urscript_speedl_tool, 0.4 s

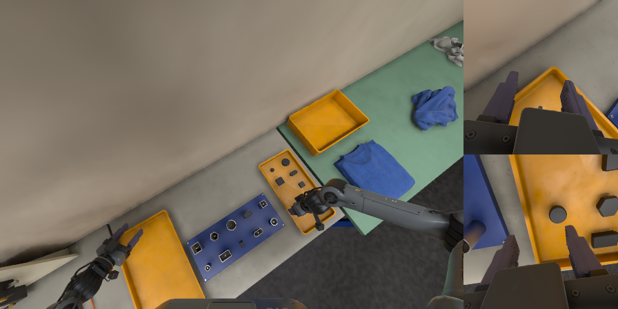R 303 868 74, 0 100 0, 86 0 52, 64. L -405 801 -22, 25 62 75, 95 0 -31, 59. Base. Head 0 69. Camera 972, 0 93 36, 100 0 0

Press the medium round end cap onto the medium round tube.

speedl(in_tool([0.000, 0.066, 0.089, 0.00, 0.00, 0.00]), a=5) # right
rq_move(82) # right
speedl(in_tool([0.000, 0.000, 0.000, 0.00, 0.00, 0.00]), a=5) # left
rq_move(96) # left
set_base([0.000, 0.000, 0.000])
set_head([0.00, 0.00])
